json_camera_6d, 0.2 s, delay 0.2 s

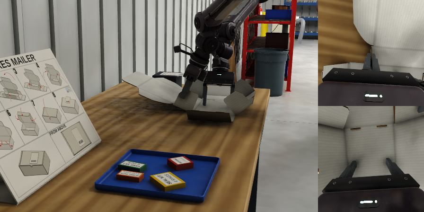R 224 -10 1683, -10 98 -14, -97 -6 24, 90. L 88 -40 1592, -38 87 31, 25 -22 94, 2. Base. Camera 400, 0 -97 -23
{"right": {"position": [0.224, -0.010, 1.683], "rotation": [-0.231, -0.161, -0.959, -0.968, -0.063, 0.244], "gripper": 0.090}, "left": {"position": [0.088, -0.040, 1.592], "rotation": [-0.891, -0.435, 0.131, 0.247, -0.223, 0.943], "gripper": 0.002}, "base": [0.000, 0.000, 0.000]}

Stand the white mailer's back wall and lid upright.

{"right": {"position": [0.225, -0.001, 1.686], "rotation": [-0.229, -0.156, -0.961, -0.968, -0.063, 0.241], "gripper": 0.090}, "left": {"position": [0.110, -0.045, 1.585], "rotation": [-0.744, -0.667, 0.033, 0.246, -0.228, 0.942], "gripper": 0.000}, "base": [0.000, 0.000, 0.000]}
